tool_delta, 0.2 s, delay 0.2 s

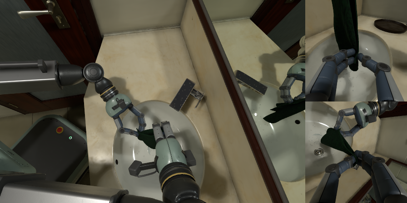R 48 432 77, -8 74 67, -21 -67 72, 0, tips 0 -5 146, 12 4 147, -12 4 147. L -17 583 103, 60 41 -69, -76 0 -66, 3, tips 0 11 145, 12 -11 146, -12 -9 146. Camera 1451, 6 94 35, 100 -6 0

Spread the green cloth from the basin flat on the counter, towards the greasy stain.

R500500500t500527483i500478487m500477487 L500506500500500500519t500510500i500491500m500490500
